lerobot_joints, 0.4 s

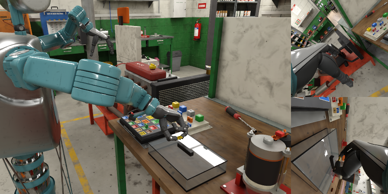R joints 109 70 -126 121 -158 80 -127, 483 -461 78, 2 -72 -69, 100 3 0, 6, tips 18 31 106, 18 61 108, 7 44 63. L joints 98 47 -56 128 73 -109 71, 443 187 288, 0 0 -100, -100 0 0, 96, tips 15 12 123, 21 -106 124, 4 -106 125. Torso joints 287. Base. Camera 72 -958 480, 45 82 -36, 87 -49 -2
{"right_j1.pos": 108.9, "right_j2.pos": 69.9, "right_j3.pos": -125.9, "right_j4.pos": 120.8, "right_j5.pos": -158.0, "right_j6.pos": 80.3, "right_j7.pos": -127.4, "right_grip.pos": 6, "right_thumb_x.pos": 17.7, "right_thumb_y.pos": 31.5, "right_thumb_z.pos": 106.3, "right_index_x.pos": 17.9, "right_index_y.pos": 61.3, "right_index_z.pos": 108.1, "right_middle_x.pos": 6.7, "right_middle_y.pos": 44.1, "right_middle_z.pos": 62.9, "left_j1.pos": 97.7, "left_j2.pos": 46.8, "left_j3.pos": -55.8, "left_j4.pos": 127.7, "left_j5.pos": 72.8, "left_j6.pos": -108.6, "left_j7.pos": 70.6, "left_grip.pos": 100, "left_thumb_x.pos": 15.2, "left_thumb_y.pos": 12.0, "left_thumb_z.pos": 123.1, "left_index_x.pos": 21.2, "left_index_y.pos": -105.7, "left_index_z.pos": 124.2, "left_middle_x.pos": 4.1, "left_middle_y.pos": -106.2, "left_middle_z.pos": 125.3, "t1.pos": 286.9, "forward.pos": 0.0, "left.pos": 0.0, "turn_left.pos": 0.0}

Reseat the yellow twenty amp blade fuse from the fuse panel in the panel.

{"right_j1.pos": 109.8, "right_j2.pos": 70.3, "right_j3.pos": -125.4, "right_j4.pos": 121.3, "right_j5.pos": -157.2, "right_j6.pos": 80.7, "right_j7.pos": -128.5, "right_grip.pos": 0, "right_thumb_x.pos": 17.6, "right_thumb_y.pos": 35.7, "right_thumb_z.pos": 103.9, "right_index_x.pos": 19.0, "right_index_y.pos": 55.0, "right_index_z.pos": 105.3, "right_middle_x.pos": 6.7, "right_middle_y.pos": 44.1, "right_middle_z.pos": 62.8, "left_j1.pos": 97.7, "left_j2.pos": 46.7, "left_j3.pos": -55.8, "left_j4.pos": 127.7, "left_j5.pos": 72.8, "left_j6.pos": -108.6, "left_j7.pos": 70.6, "left_grip.pos": 100, "left_thumb_x.pos": 15.2, "left_thumb_y.pos": 12.0, "left_thumb_z.pos": 123.1, "left_index_x.pos": 21.2, "left_index_y.pos": -105.7, "left_index_z.pos": 124.2, "left_middle_x.pos": 4.1, "left_middle_y.pos": -106.2, "left_middle_z.pos": 125.3, "t1.pos": 286.9, "forward.pos": -0.1, "left.pos": 0.2, "turn_left.pos": 0.0}
